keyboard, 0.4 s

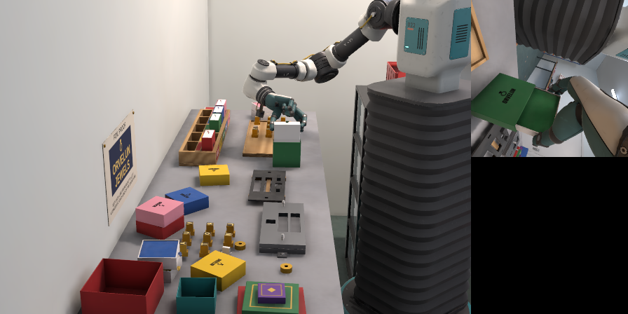R 170 605 1978, 0 43 -90, 100 -3 -2, 81, tips 14 -2 125, 23 94 125, 6 94 125, -10 43 56, -22 41 51. Base. Camera 738, 0 34 94, 100 0 0

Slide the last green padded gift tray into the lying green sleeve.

> f18 x15
